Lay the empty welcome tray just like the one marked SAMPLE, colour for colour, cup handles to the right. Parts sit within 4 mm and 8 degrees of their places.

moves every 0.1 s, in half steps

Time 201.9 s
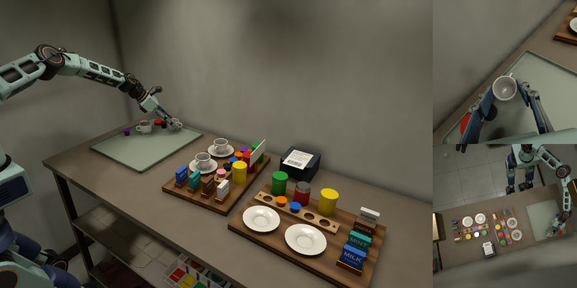C529 R442646576562576520531499405056e354554497

hold
hold
hold
R500490500
R500474500
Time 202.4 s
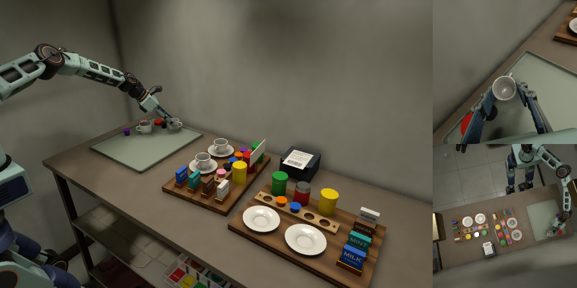C529 R442645576562576520532499405054e354553497

R500450500
R498430499
R501410496
R505400488
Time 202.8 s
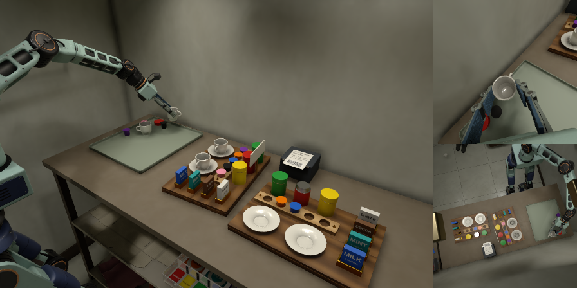C529 R442628576562576520532500405054e352543495

R512400476499502502500
R521406465
R532416449500504500500
R538430435
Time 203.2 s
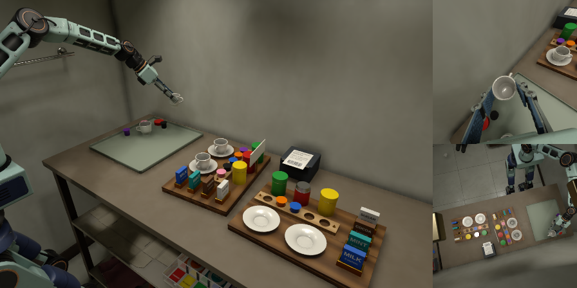C529 R446610568562576519530500405054e352526489

R545450423498504499500
R550464414498506499500
R554480410500506500500
R555490408500506500500
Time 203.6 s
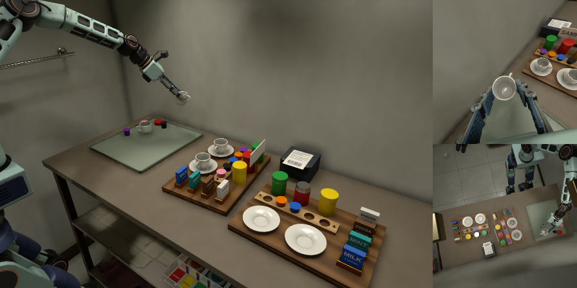C529 R458602548563576517527500404054e355514482

R555498408
R556500406497506500500
R554500410499506502500
R555500411500506500500
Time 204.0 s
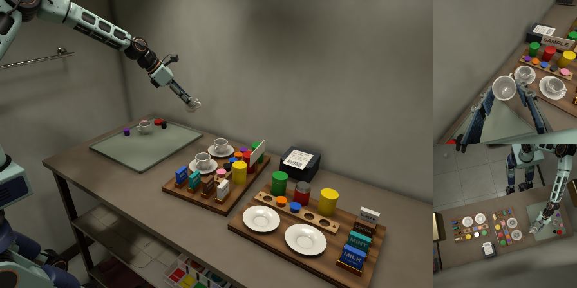C529 R470602528563576514523499403054e361507475

R555498408500506500500
R554500410
R554500410500504500500
R555500408500506500500
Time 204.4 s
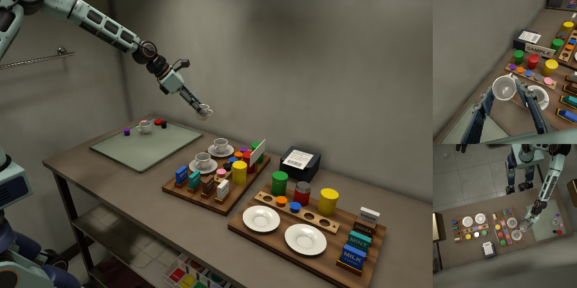C529 R482602508563576512520500402054e369502467

R554498410500506500500
R555498408500506500500
R555498408
R554500410500504500500
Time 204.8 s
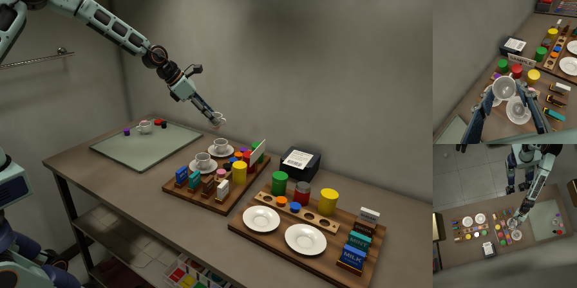C529 R493602490564576510516499401054e379499457

R555498411500506500500
R557498409498506499500
R557498409498504499500
R554500410500504500500
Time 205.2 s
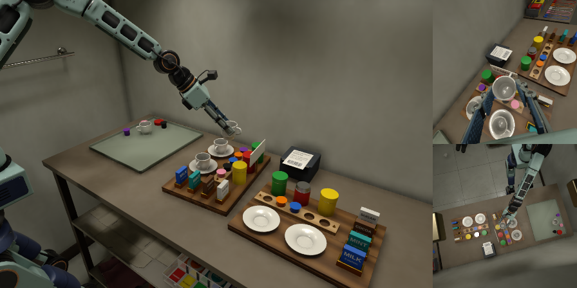C529 R507601467564576507512499401054e389498447

R556498406500506500500
R555498408
R555500408501504498500
R555500408501506498500
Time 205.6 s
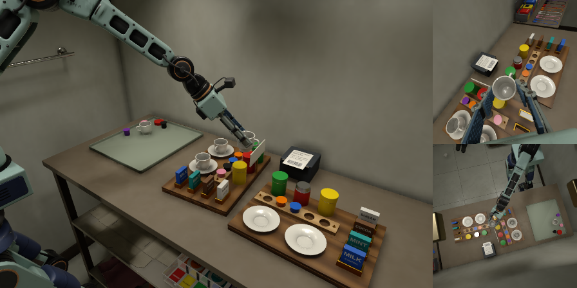C529 R518602447564576505508499400054e399499434

R557498409
R557498409500504500500
R555500408500504500500
R555498408498506499500
